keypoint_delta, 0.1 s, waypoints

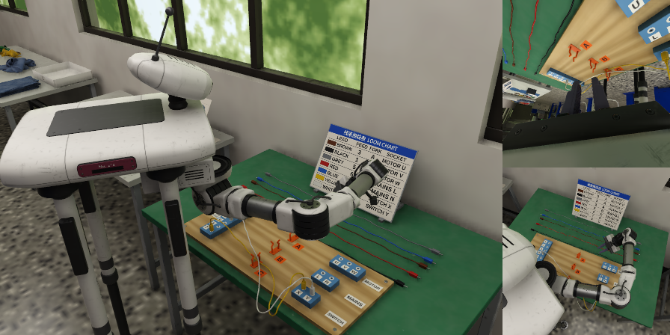R 226 868 1265, -60 77 21, 3 29 -96, 21. Base. Camera 1080, -2 48 88, 100 5 0

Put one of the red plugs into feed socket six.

R478499532500498507512509503 B500500500
